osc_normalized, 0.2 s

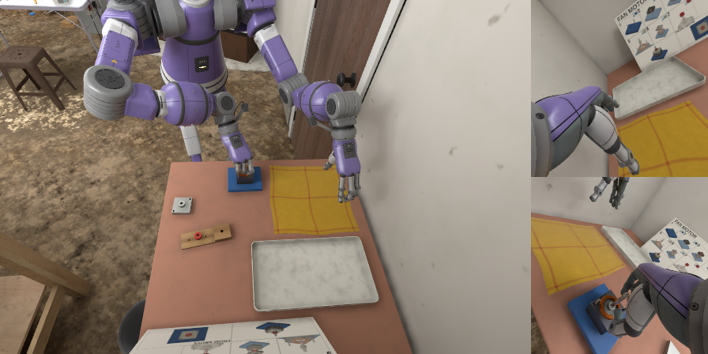R 445 -1 878, 2 0 -100, 99 11 2, 17, tips 17 24 106, 17 70 108, 7 44 73, -10 40 65. L 659 200 961, 0 0 -100, -99 17 0, 96, tips 15 12 123, 21 -106 124, 4 -106 125, -13 -107 122. Base. Camera 960 -206 1564, -52 30 -80, 43 90 6

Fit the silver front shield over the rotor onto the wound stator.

[0.017, -0.195, 0.026, 0.001, -0.002, 0.062, 0.64, 0.000, 0.000, 0.000, 0.000, 0.000, 0.000, -0.003, -0.001, 0.006, 0.000, 0.000, 0.000, 0.000, 0.000, 0.000, 0.000, 0.000, 0.000, -1.00, 0.000, 0.000, 0.000, 0.000, 0.000, 0.000, 0.000, 0.000, 0.000, 0.000, 0.000, 0.000, 0.000, 0.000, 0.000]
